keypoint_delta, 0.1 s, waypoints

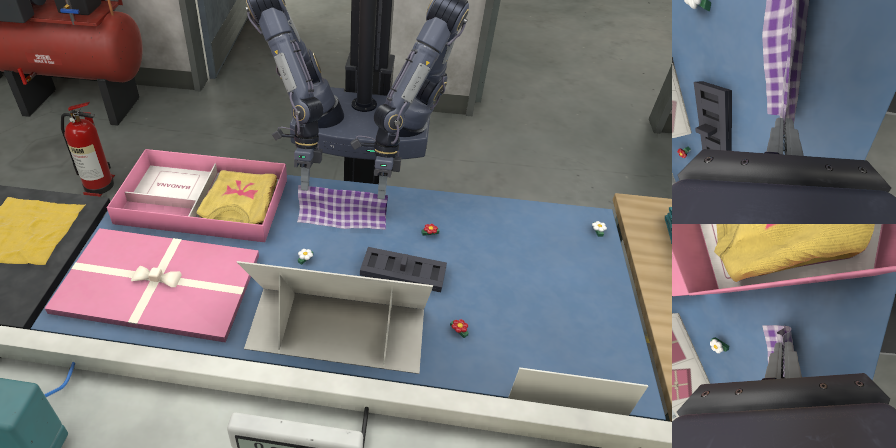R -87 1130 1360, -5 95 -32, 16 32 93, 2. L 136 1130 1322, -6 95 -32, 16 32 93, 2. Base. Camera 1213, 0 69 73, 100 0 0

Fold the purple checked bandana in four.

R504520524498496493497495484 L505520524497495485498497494 B500500500
